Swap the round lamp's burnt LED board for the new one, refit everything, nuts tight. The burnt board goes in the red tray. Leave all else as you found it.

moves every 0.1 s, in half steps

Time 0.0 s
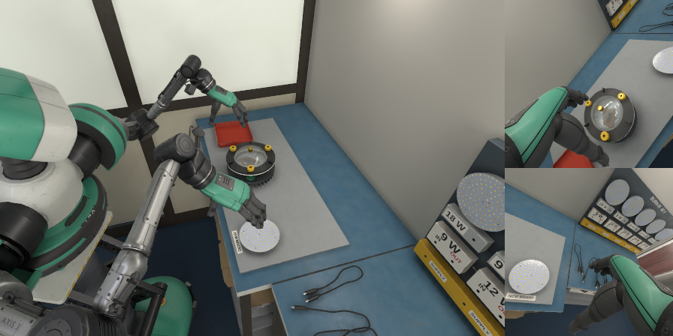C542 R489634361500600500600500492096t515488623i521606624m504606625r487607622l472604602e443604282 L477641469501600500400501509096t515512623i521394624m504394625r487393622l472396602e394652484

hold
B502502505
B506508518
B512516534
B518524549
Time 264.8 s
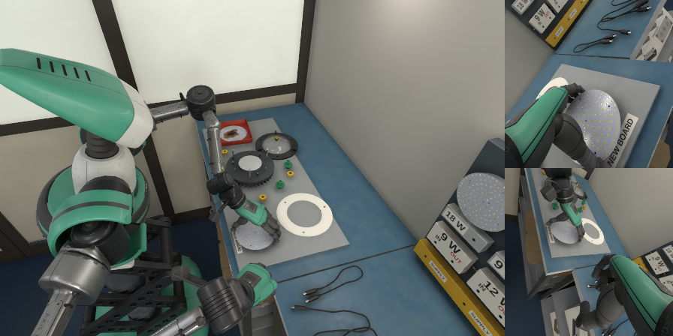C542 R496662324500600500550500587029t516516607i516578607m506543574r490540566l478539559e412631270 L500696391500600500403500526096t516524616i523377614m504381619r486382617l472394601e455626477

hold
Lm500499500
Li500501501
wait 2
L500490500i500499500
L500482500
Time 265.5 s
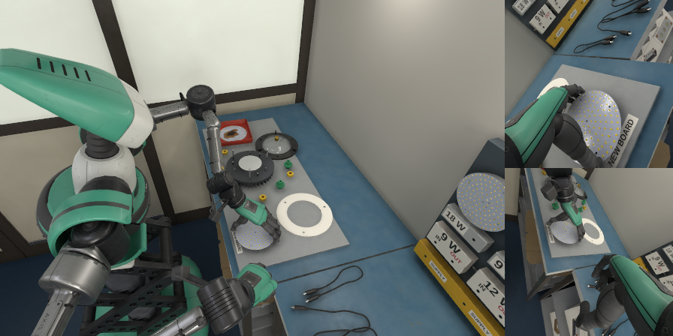C542 R496662324500600500550500587029t516516607i516578607m506543574r490540566l478539559e412631270 L500695391500600500403500526096t516524616i522378615m504380620r486381617l472394601e455626478

L500476500i500501500m500501501
L497478501i500501501
L492484502i501501501m500501501
L486490504501500503500i501501501m500501501
L491494504m500501501
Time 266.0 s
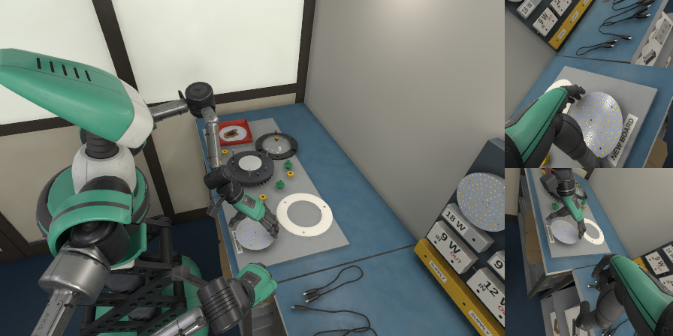C542 R496662324500600500550500587029t516516607i516578607m506543574r490540566l478539559e412631270 L498690391499600500403499526096t516524616i523379616m504381621r486381617l472394601e454624479

Li500501501m500501501
Li500501501m500501501
Lm500501501
Lt499498501i498510505m500507501r501507502l500497498
Lt499495503
Lt499495503
Lt500495503
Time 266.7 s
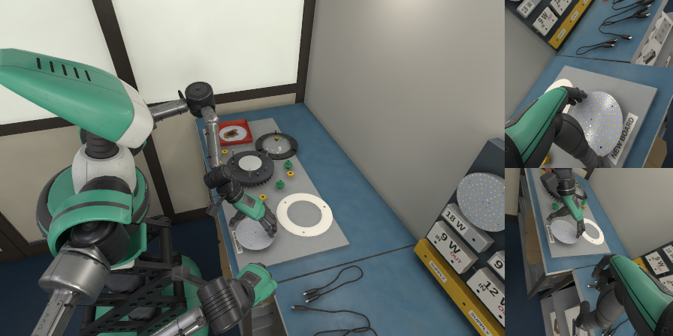C542 R496662324500600500550500587029t516516607i516578607m506543574r490540566l478539559e412631270 L498690391499600500403499526096t515520619i521389621m504388623r487388619l472391599e454623479

Lt500500499i500502500m500501500
Lt500498501i500500499
Li500499500
hold
hold
Li500501500
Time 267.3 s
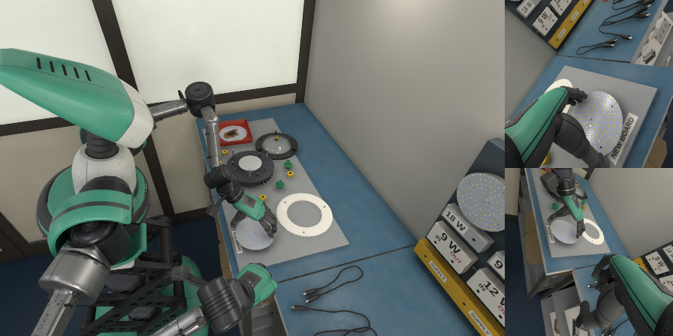C542 R496662324500600500550500587029t516516607i516578607m506543574r490540566l478539559e412631270 L498690391499600500403499526096t515517621i521390622m504389623r487388619l472391599e454623479

hold
Li501495498m500498500r499495498l497499499
Li502495498m500494499
Li502495498r499495498
Li501496498m500494498r499495498l499499499
Li501495498m500494498r499495498
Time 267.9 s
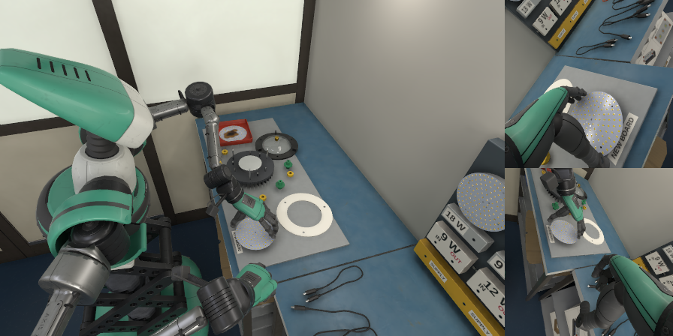C542 R496662324500600500550500587029t516516607i516578607m506543574r490540566l478539559e412631270 L498690391499600500403499526096t515517620i523382619m504382621r486381616l470393601e454623479

Lm500495498r499495497l499498499
Li500498499m500496499r499496498l499498499
Li500498499
Lm500498500l500498499
Li500498499m500498500r500498499
Li500498499
Li500498499m500498500
Li500498499m500498500r500499500
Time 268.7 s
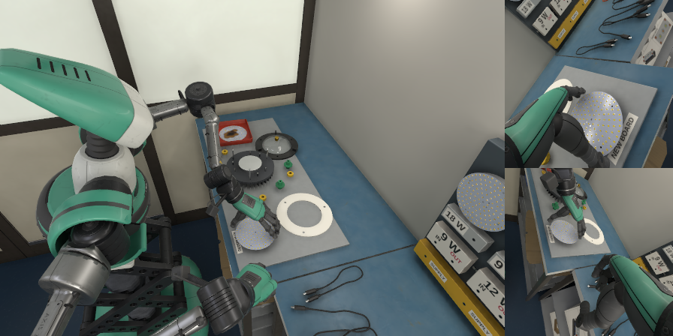C542 R496662324500600500550500587029t516516607i516578607m506543574r490540566l478539559e412631270 L498690391499600500403499526096t515517620i524378616m504375620r485374613l469392600e454623479

Lt500502499i497510504m500512502r503512505l502498498
L500500500499500497500t500506496i497505500m500507498r502504500l502493494
L503500499t499512493i498494494m500499494r502496495l501488490
L503500499499500497500t498511493i500490492m500493493r500494494
L503498499499500495500t500507496i500495496
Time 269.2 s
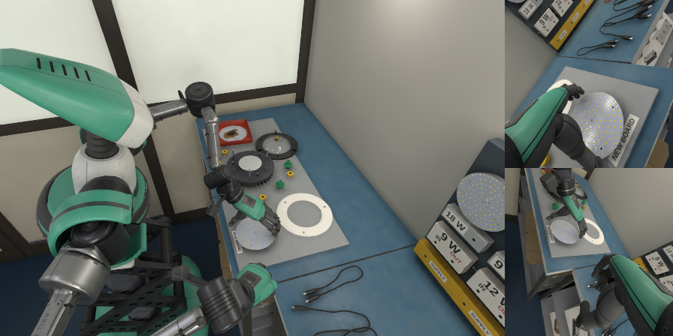C542 R496662324500600500550500587029t516516607i516578607m506543574r490540566l478539559e412631270 L498690391500600500403500526096t514528614i521376613m504377615r487375611l471383592e454624479

L503500499t501502498
L503500499499500497500i500501500
L504500500498500496500
L504500500499500495500
hold
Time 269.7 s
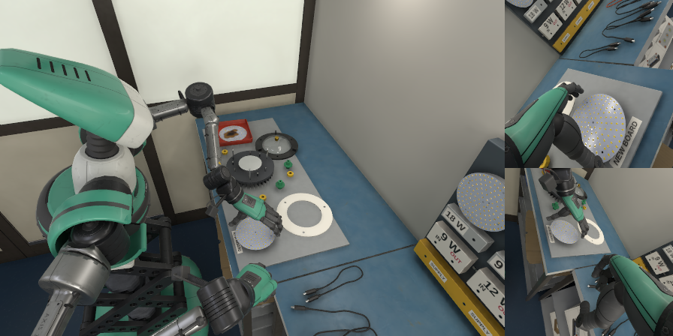C542 R496662324500600500550500587029t516516607i516578607m506543574r490540566l478539559e412631270 L500691391505600499403505525096t515530612i521377613m504376614r487376610l471381591e454624479

hold
hold
L500506500
L500512500
L500516500
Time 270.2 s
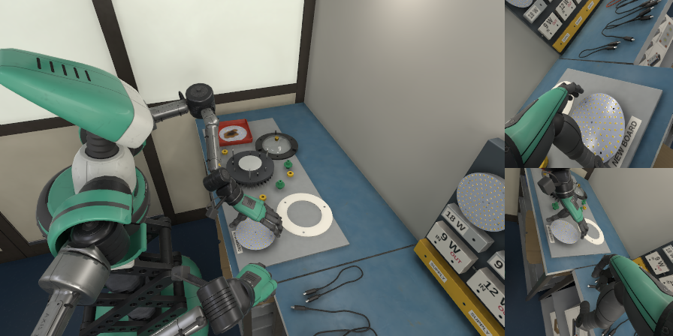C542 R496662324500600500550500587029t516516607i516578607m506543574r490540566l478539559e412631270 L500692391505600499403505526096t515530612i521377613m504376614r487376610l471381591e454625479

L500516500
L500514500e502502497
L500514500e502500497
hold
L500502500
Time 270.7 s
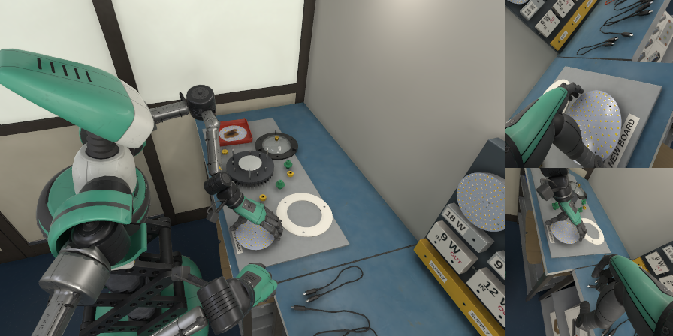C542 R496662324500600500550500587029t516516607i516578607m506543574r490540566l478539559e412631270 L500696391505600499403505525096t515530612i521377613m504376614r487376610l471381590e454626479

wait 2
Lt500496503i500505504m500505504r500505504l501505505
hold
Li500505504m500505504r500505504
Lt500500499i500501501m499500500r500505503l500502502
Li500502500m500500499r500505503l500502502
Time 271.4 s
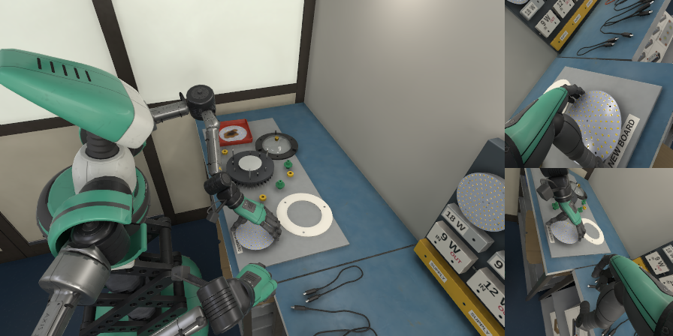C542 R496662324500600500550500587029t516516607i516578607m506543574r490540566l478539559e412631270 L500696391505600499403505525096t515526615i521380616m504380617r487383615l472387596e454626478

Lt500501499i500502500
Lt500498501i500505503m500503502r500504503l500504503
Li500503503
Li500503502
hold
Lt499500500
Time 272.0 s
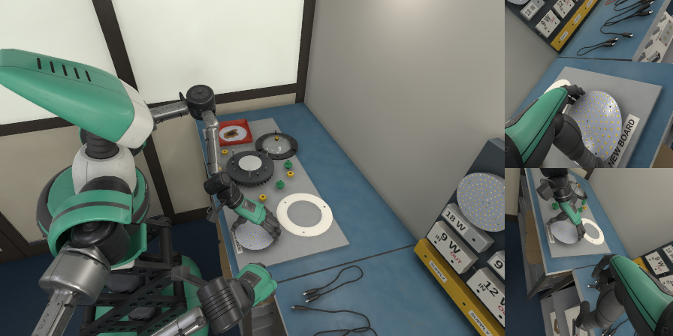C542 R496662324500600500550500587029t516516607i516578607m506543574r490540566l478539559e412631270 L500696391505600499403505525096t516524616i521382617m504382618r487386618l472391599e454626479

L500502500501500503500r501502501
L500504500
L500504500500500504500
hold
hold
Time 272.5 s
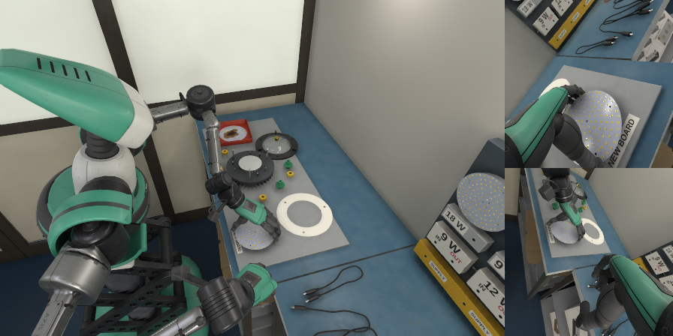C542 R496662324500600500550500587029t516516607i516578607m506543574r490540566l478539559e412631270 L500696391503600499403503525096t516525615i521382617m504383619r487387619l472391599e454626478

L500500500
L500498500
hold
L500498500
L500496500
hold
L500496500r500501500
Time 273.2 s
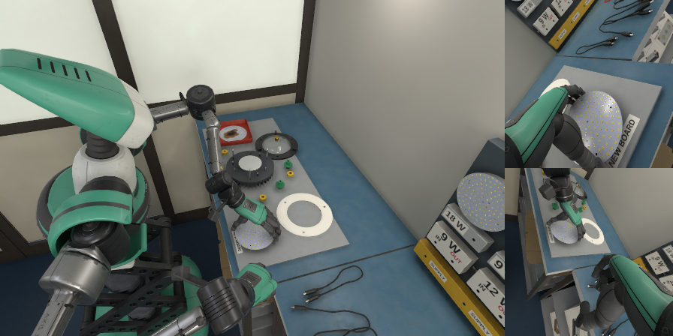C542 R496662324500600500550500587029t516516607i516578607m506543574r490540566l478539559e412631270 L500695391503600499403503525096t516525615i521382617m504383619r488387619l472391599e454626478

L500494500
hold
L500496500
Lt500497502i500503502m500501501l500501501
hold
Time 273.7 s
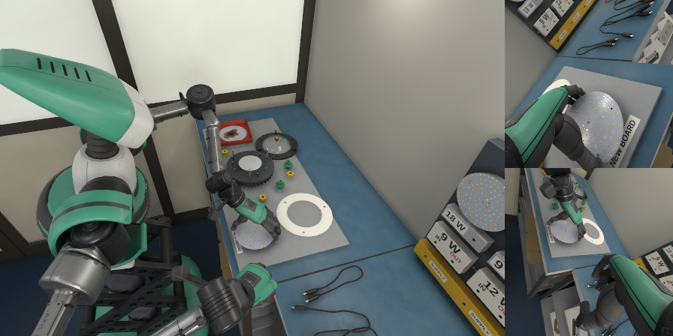C542 R496662324500600500550500587029t516516607i516578607m506543574r490540566l478539559e412631270 L500695391503600499403503525096t515525615i521383617m504383619r487387619l472391599e454626479

hold
Lt500499500m500502500
Lt499500499i499503501
Lt499501499m500501500
Lt499500500
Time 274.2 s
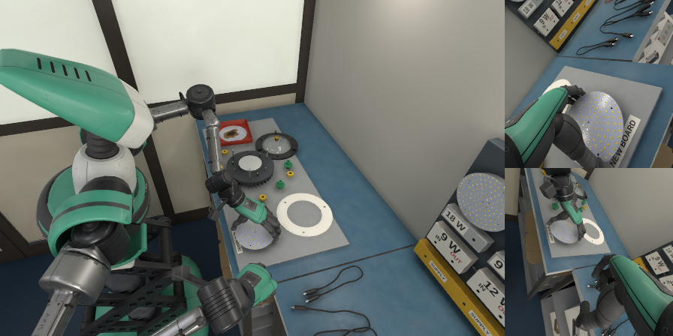C542 R496662324500600500550500587029t516516607i516578607m506543574r490540566l478539559e412631270 L500694391503600499403503525096t516524616i521383618m504384619r487387618l472392600e454626479

L498498499t499499501
Lm500501501
L499498502
L499498502
L500496500
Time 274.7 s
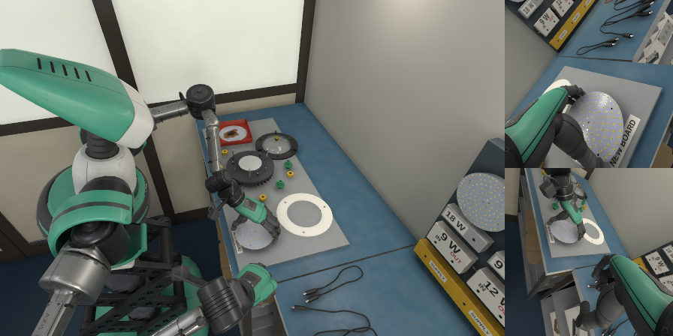C542 R496662324500600500550500587029t516516607i516578607m506543574r490540566l478539559e412631270 L500694391503600499403503525096t515524617i521383618m504384620r487387619l472392600e454626479

hold
hold
hold
L500498500
hold
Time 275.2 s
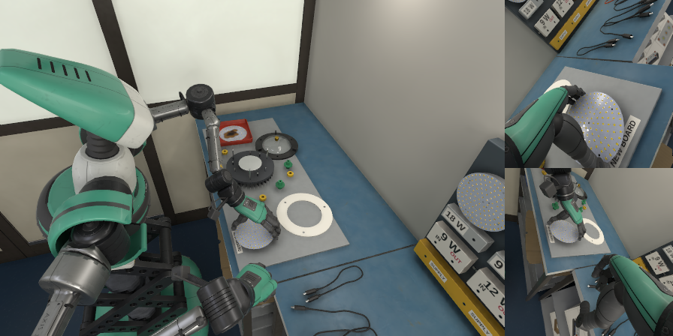C542 R496662324500600500550500587029t516516607i516578607m506543574r490540566l478539559e412631270 L500694391503600499403503525096t515523617i521383618m504384620r487387619l472392600e454625479

Lt500498501i500504503m500502501l500501501
Li500504502r500501500
Lm500502501
Lt500500499i500503501
hold
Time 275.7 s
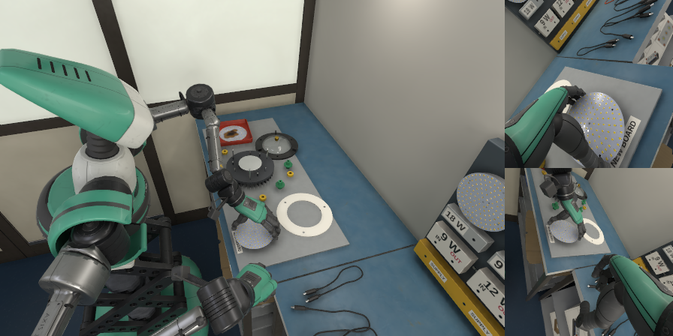C542 R496662324500600500550500587029t516516607i516578607m506543574r490540566l478539559e412631270 L500694391503600499403503525096t516523617i521384619m504385621r487388619l472393600e454625479

Lr500499500
Li500502501
L500498500i500501500m500500499r501500500
Lt500501500i500499499m500499499r500501500l500499500
Li500498499m500498499r500499499l500499499
Lt500502499i500497499m500497499r500497498l500498498
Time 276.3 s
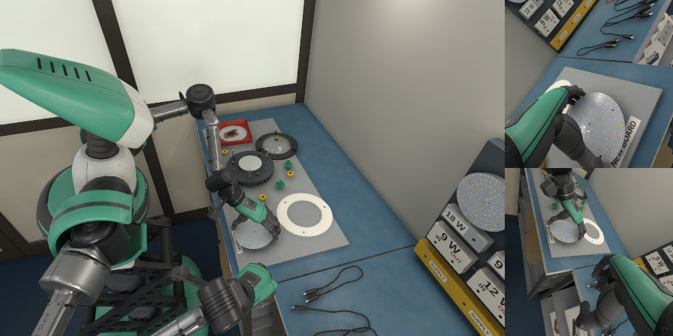C542 R496662324500600500550500587029t516516607i516578607m506543574r490540566l478539559e412631270 L500693391502600499403503525096t515524616i521384618m504385620r488388618l472394601e454625479

Lt500503498i500497498m500497498r500496498l500496497
Lt500506496i500494495m500493495r500493495l500493495
Lt500506496i500494495m500492494r500490493l499488491
Li500495496
Lr500495496
